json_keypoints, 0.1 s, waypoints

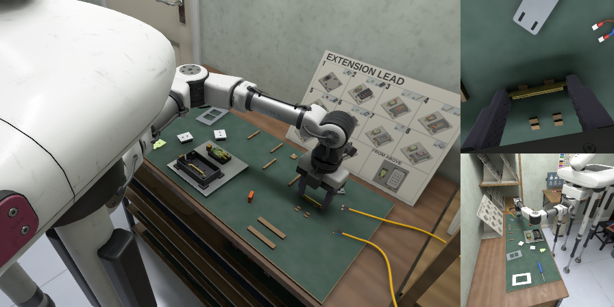R 570 -366 28, 0 2 -100, -39 -92 -2, 61. Base. Camera -12 -348 636, 71 26 -65, 37 -93 2
{"arm": {"points": [569.4, -367.7, 148.1, 585.5, -328.6, 28.8, 554.2, -403.1, 27.5]}, "base": [0.0, 0.0, 0.000]}

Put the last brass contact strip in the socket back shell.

{"arm": {"points": [568.2, -367.2, 148.4, 578.0, -347.0, 28.8, 562.1, -384.6, 28.1]}, "base": [0.1, 0.0, 0.000]}
